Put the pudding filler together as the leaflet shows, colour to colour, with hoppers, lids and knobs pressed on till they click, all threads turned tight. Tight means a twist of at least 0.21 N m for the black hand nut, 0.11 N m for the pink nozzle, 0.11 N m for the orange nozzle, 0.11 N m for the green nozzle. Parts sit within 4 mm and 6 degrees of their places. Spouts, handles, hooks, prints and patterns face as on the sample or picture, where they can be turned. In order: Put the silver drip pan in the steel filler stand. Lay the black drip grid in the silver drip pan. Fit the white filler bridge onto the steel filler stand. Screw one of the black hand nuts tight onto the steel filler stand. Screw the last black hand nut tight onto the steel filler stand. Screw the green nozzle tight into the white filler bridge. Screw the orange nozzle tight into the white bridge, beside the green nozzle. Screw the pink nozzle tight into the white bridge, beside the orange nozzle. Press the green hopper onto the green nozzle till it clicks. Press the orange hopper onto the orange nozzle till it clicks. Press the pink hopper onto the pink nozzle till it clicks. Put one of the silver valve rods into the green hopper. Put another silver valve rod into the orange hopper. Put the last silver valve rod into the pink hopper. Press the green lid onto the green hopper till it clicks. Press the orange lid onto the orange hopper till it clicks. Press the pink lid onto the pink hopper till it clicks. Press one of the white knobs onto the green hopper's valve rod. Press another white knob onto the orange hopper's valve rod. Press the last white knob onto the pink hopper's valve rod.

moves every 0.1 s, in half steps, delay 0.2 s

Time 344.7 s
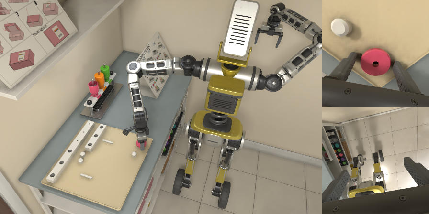C545 R658715597500600500596500470110e699674540 L477812486500600500478500598074e466732552

L500500500500500500460
L500500500500500500490
L500500500500500500490
L500500500500500500490
L500496500
L499474503
L496450508
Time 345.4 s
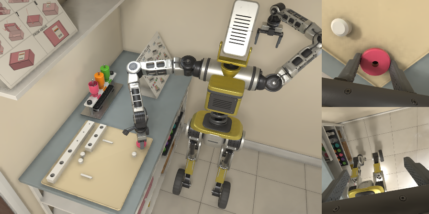C545 R658715597500600500596500470110e699674540 L477812486500600500478500598056e466732553

L487434530
L473428554
L461438575
L457450588
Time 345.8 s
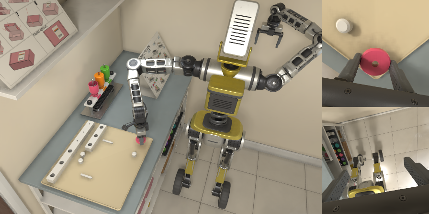C545 R658715597500600500596500470110e699674540 L475803488500600500478500598056e466728558

L456454590
L456454590
L456454590
L456454590
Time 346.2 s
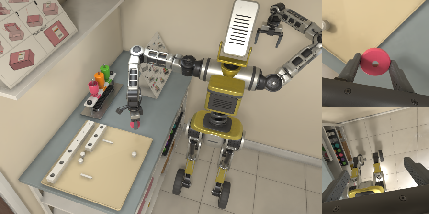C545 R658715597500600500596500470110e699674540 L466791507500600500478500598056e470719577

L454454591
L454454591
L454456591
L456456592
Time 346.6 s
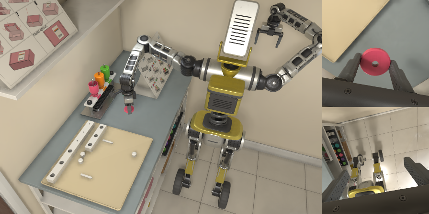C545 R658715597500600500596500470110e699674540 L456781526500600500478500598056e480713594

L456454590
L454454591
L454454591
L456454590
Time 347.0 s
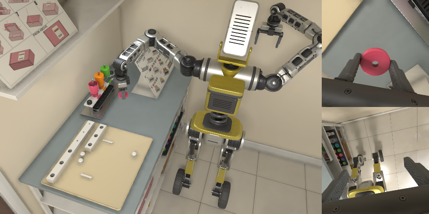C545 R658715597500600500596500470110e699674540 L447771547500600500478500598056e490709604

L456456590
L454456591
L454456591
L454458591
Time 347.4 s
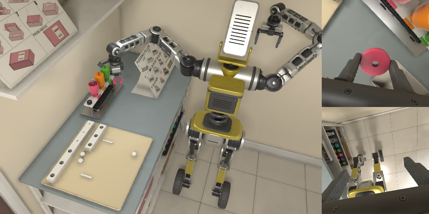C545 R658715597500600500596500470110e699674540 L435759569500600500478500598056e496707609

L454464593
L453472595
L450484597
L451492594
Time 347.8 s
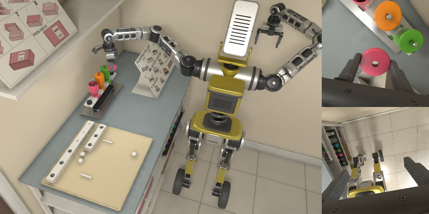C545 R658715597500600500596500470110e699674540 L425751589500600500478500598056e494706607

L460496574
L475500549
L487502524
L494500508
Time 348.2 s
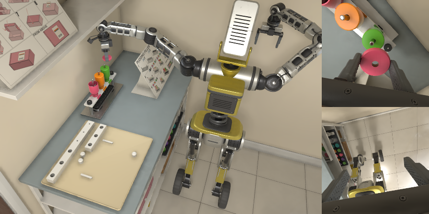C545 R657715597500600500596500470110e699674540 L417749606501600499478501598056e488707602

L498500501
hold
hold
hold
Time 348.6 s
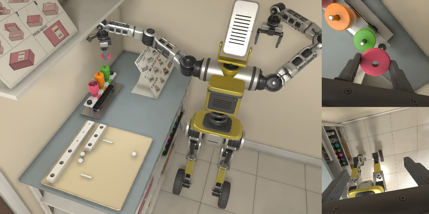C545 R658715597500600500596500470110e699674540 L415749610500600500478500598056e486707600

B496500500
B486500500
B472500500
B459500500
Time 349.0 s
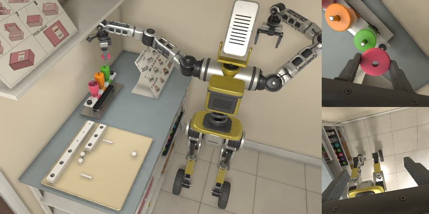C545 R657715597500600500596500470110e699674540 L415749609500600500478500598056e486707599

B449500500
B443500500
B441500500
B443500501
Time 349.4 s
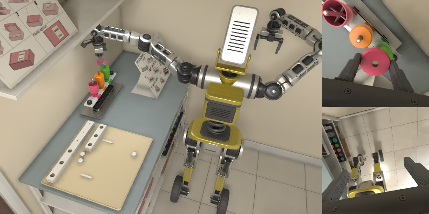C545 R652715578500600500596500470110e694674524 L409749590500600500478500598056e481707584

B449500501
B458500500
L501500504498500501500 B470500500
B484500500
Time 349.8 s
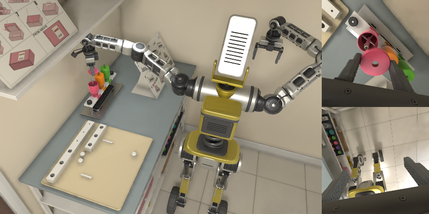C545 R644715553500600500596500471110e686674496 L401749565500600501478499598056e472707556

L501500504
hold
hold
hold
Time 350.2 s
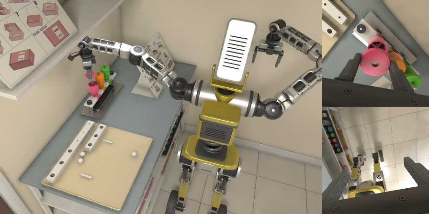C545 R643715550500600500596500470110e684674492 L400749562500600500478500598056e471707552

hold
hold
hold
L501502502
L501504504
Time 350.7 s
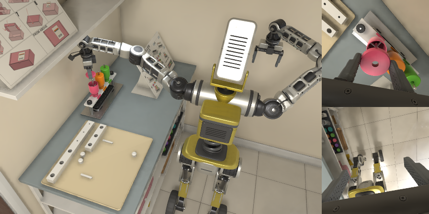C545 R643715550500600500596500470110e684674493 L400749561500600500478500598056e471707552

L501502504
L501500502
hold
hold
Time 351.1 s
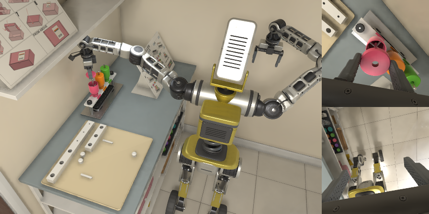C545 R643715550500600500596500471110e684674492 L401749562500600500478500598056e471707552

hold
hold
L501500502
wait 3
L503516501
L503534501
L501540502
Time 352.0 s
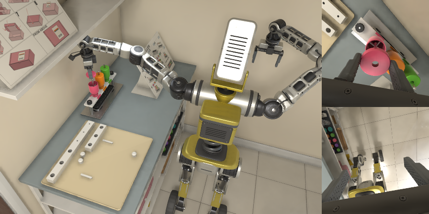C545 R643715550500600500596500471110e684674492 L401749562500600500478500598056e471707552

L500538500
L500540500
L501544502
L501540502
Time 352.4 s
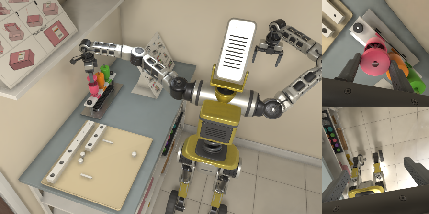C545 R643715550500600500596500471110e684674492 L401757562500600500478500598056e472711555

L500530500
L500516500
hold
hold
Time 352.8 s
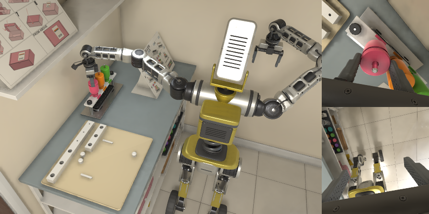C545 R643715550500600500596500471110e684674492 L401766563500600500478500598056e473715556

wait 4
L500502500500500500512
hold
hold
hold
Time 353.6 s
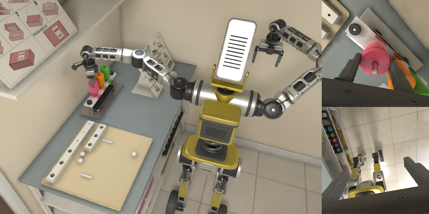C545 R643715550500600500596500470110e684674492 L401766563500600500478500598058e473715556

L502498499
L502490499
L500480500
L500478500
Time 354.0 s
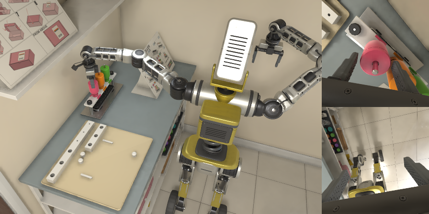C545 R643715550500600500596500470110e684674492 L401766562500600500478500598068e473715556

L501482497
L502490499
hold
hold
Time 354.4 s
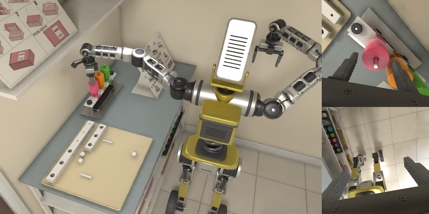C545 R643715550500600500596500471110e684674492 L401762562500600500478500598068e473713556

L500500500500500500460
L500500500500500500460
L500500500500500500468
hold
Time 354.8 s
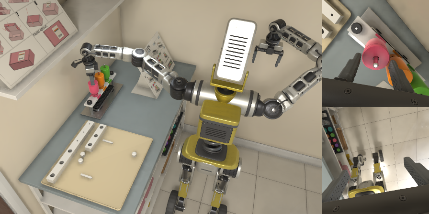C545 R643715550500600500596500471110e684674492 L401762562500600500478500598028e473713556

L500502500
L500510500
L500518500
L500520500
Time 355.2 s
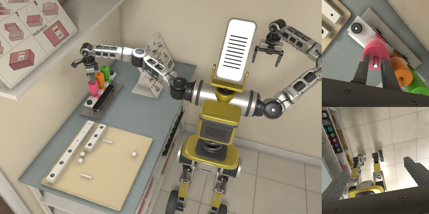C545 R643715550500600500596500471110e684674492 L401762562500600500478500598024e473713556

L500522500
L498530501499500498500
L498534501
L498536501
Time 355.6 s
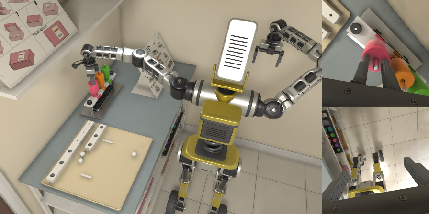C545 R643715549500600500596500471110e684674492 L402764562499600500478500598024e474714557

Le498504501
hold
hold
L498514501
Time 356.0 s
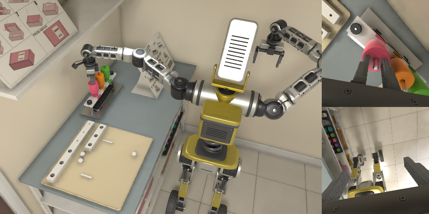C545 R644716549500600500596501471110e684674492 L402764562499600500478500598024e473714556

L497488499
L499448498
L500418489500500500520
L501446455500494500500
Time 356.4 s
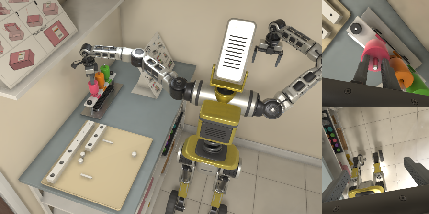C545 R642715550500600500596500471110e684674492 L401762562500600500478500598024e473713556

L497494420500488500500
L494526405500486500500e499502498
L497542401500484500500
L499548401500484500500
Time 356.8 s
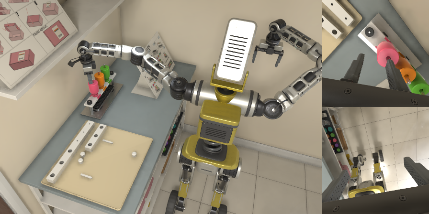C545 R643715550500600500596500471110e684674492 L401755548500600500471500596044e472709554

L497548401500484500500
L497548403499486498500
L497548401497486499500
L497548401498484501500
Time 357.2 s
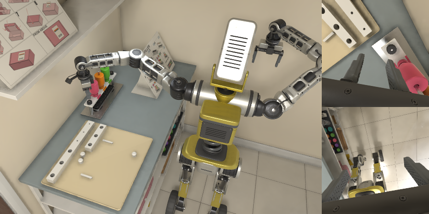C545 R643715550500600500596500471110e684674492 L400764529500600501461499592044e470712552

L497548401500484500500
L497548401500484500500
L496548404500486500500
L496548404500486500500
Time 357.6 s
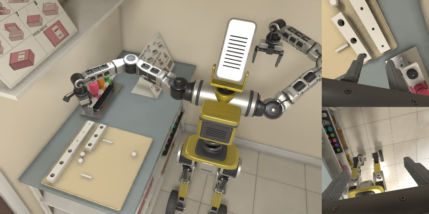C545 R643715550500600500596500471110e684674492 L400776505500600500450500586044e461717541

L497548403500484500500
L497548401498484501500
L497548403498484501500
L496550406500486500500
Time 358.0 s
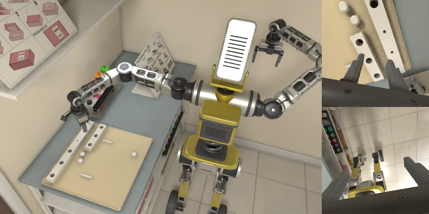C545 R643715550500600500596500471110e684674492 L399785486500600500441500581044e456720531

L498554416500488500500
L498550446501492502500
L498542477499496503500
L500524494
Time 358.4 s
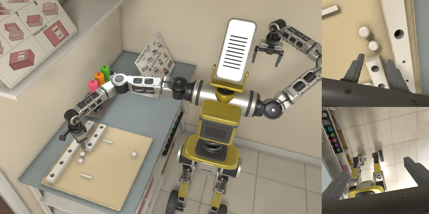C545 R643715549500600500596500471110e684674492 L398796466501600500433500574044e452725514

L499508498
hold
hold
L499516503
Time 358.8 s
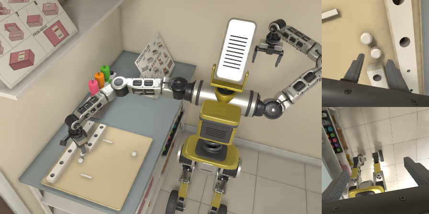C545 R643715550500600500596500470110e684674492 L398801465500600500433500574044e451727511

L499536503
L498548501
L498550501
L500540500
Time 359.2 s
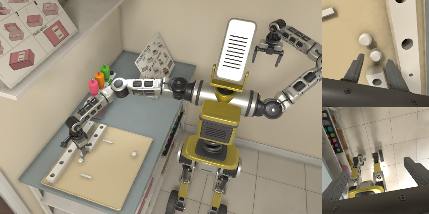C545 R643715550500600500596500471110e684674492 L398806465500600500432500574044e451728510

L500526500
L500514500
hold
hold
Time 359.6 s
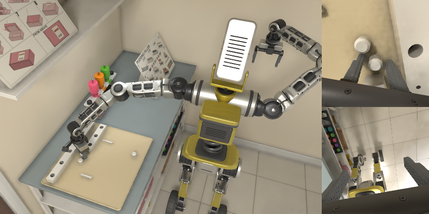C545 R643715550500600500596500471110e684674492 L398814465500600500432500574044e451732506

hold
L500498500500500500460
L500498500500500500460
L500500500500500500464
hold
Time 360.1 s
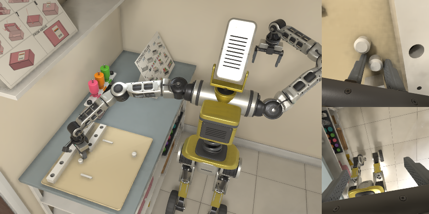C545 R643715550500600500596500471110e684674492 L398814465500600500432500574025e451732506

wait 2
L500488500
L500468500
L499442504
L500418511
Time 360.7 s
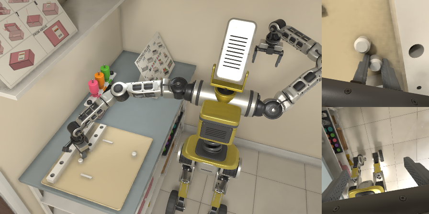C545 R643715550500600500596500471110e684674492 L398813465500600500432500574025e451731507

L501414532
L504426560
L505440581
L505446587
